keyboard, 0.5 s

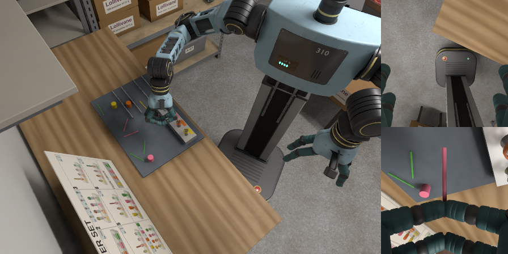R -77 839 529, -1 90 -44, 98 10 18, 0, tips 19 -5 109, 19 6 109, -19 5 108, -19 -5 108. L 333 594 270, 0 100 0, -88 0 47, 112, tips 19 66 131, 19 -66 131, -19 -66 131, -19 66 131. Base. Camera 965, 3 85 53, 100 -4 0

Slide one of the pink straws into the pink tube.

R> d23 r27 w47 k35 e6 l5 thumb 0 2 -3 index 0 -3 -4 middle 0 -2 -3 ring 0 2 -3 L> d1
